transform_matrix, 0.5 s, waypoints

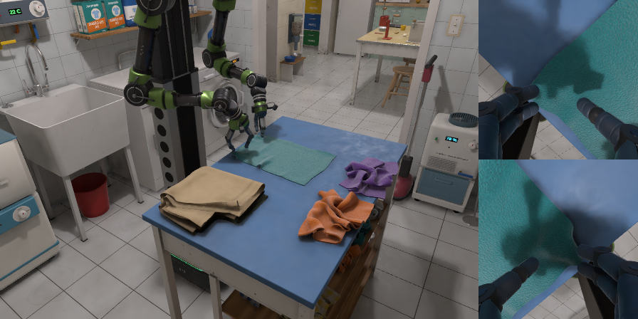R 313 -67 909, -1 -1 -100, -65 -76 1, 45, tips 0 -32 146, 12 30 146, -12 30 146. L 307 120 903, 0 0 -100, 71 -71 0, 45, tips 0 31 145, 12 -31 147, -12 -30 147. Base. Camera 1110 -1167 1638, -51 70 -51, 82 57 -3
right matrix: 0.761 -0.649 -0.008 0.313 -0.649 -0.761 -0.009 -0.067 0.000 0.012 -1.000 0.909; gripper: 0.045; thumb: 0.000 -0.032 0.146; index: 0.012 0.030 0.146; middle: -0.012 0.030 0.146
left matrix: 0.707 0.707 0.003 0.307 0.707 -0.707 0.004 0.120 0.005 0.000 -1.000 0.903; gripper: 0.045; thumb: 0.000 0.031 0.145; index: 0.012 -0.031 0.147; middle: -0.012 -0.030 0.147
base: 0.000 0.000 0.000

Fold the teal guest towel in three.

right matrix: 0.760 -0.650 -0.008 0.312 -0.650 -0.760 -0.007 -0.065 -0.001 0.011 -1.000 0.876; thumb: 0.000 -0.031 0.145
left matrix: 0.716 0.698 0.001 0.304 0.698 -0.716 0.001 0.119 0.001 0.000 -1.000 0.875; thumb: 0.000 0.031 0.146; index: 0.012 -0.030 0.146; middle: -0.012 -0.031 0.147
